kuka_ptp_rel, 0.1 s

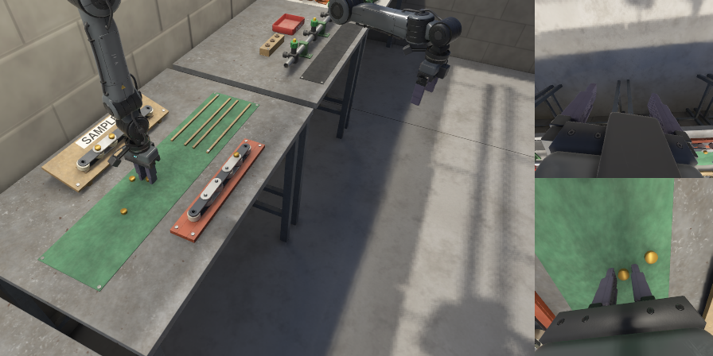R joints -20 79 -73 87 3 -7 -19, 3 -561 866, 0 0 -100, -96 -27 0, 28. L joints 17 -2 -7 84 0 -101 7, 526 185 1041, 0 0 -100, 0 -100 0, 94. Torso joints 685. Base. Camera 831 -975 1726, -45 54 -71, 76 65 2

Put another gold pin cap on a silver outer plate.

R: PTP_REL {A1 0.06, A2 -0.15, A3 0.02, A4 -0.17, A5 -0.05, A6 0.06, A7 -0.04}
R: GRIP(0.0)
